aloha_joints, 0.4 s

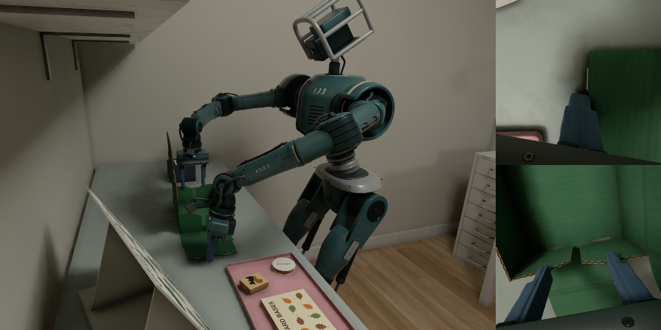R joints 81 25 -91 80 83 -82 -31, 521 -104 83, 1 2 -100, 100 -7 1, 63. L joints 90 42 -120 80 85 -50 25, 565 283 16, 24 0 -97, -29 -95 -7, 0. Torso joints 377. Base. Camera 769 1066 532, -35 -89 -30, -93 36 2
[1.573, 0.728, -2.097, 1.390, 1.490, -0.865, 0.433, 0.00, 1.410, 0.439, -1.590, 1.394, 1.449, -1.438, -0.538, 0.57, 0.377, 0.000, 0.000, 0.000]

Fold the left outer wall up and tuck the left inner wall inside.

[1.569, 0.832, -2.086, 1.544, 1.274, -0.721, 0.773, 0.00, 1.388, 0.428, -1.600, 1.365, 1.452, -1.428, -0.558, 0.59, 0.376, 0.000, 0.000, 0.000]
